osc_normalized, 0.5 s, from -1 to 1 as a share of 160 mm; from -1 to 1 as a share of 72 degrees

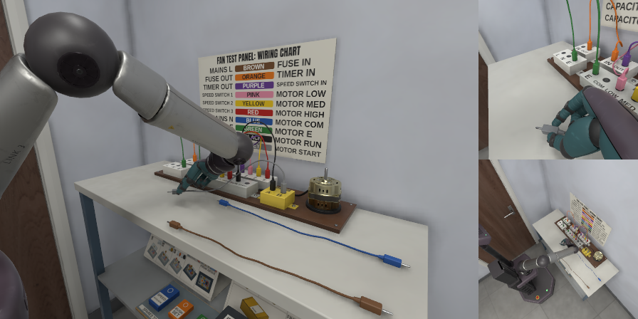R 524 -12 45, -48 50 -72, 72 70 0, 2, tips 15 34 124, 16 58 126, 6 44 67, -10 41 59, -21 41 54. Base. Camera 107 -543 302, 77 59 -25, 60 -80 0

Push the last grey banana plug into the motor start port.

[0.126, -0.162, 0.124, -0.253, -0.105, -0.106, 1.00, 0.001, 0.030, -0.014, 0.000, -0.033, -0.011, 0.001, 0.009, -0.020, -0.005, 0.008, -0.012, -0.002, 0.007, -0.012, 0.000, 0.000, 0.000]
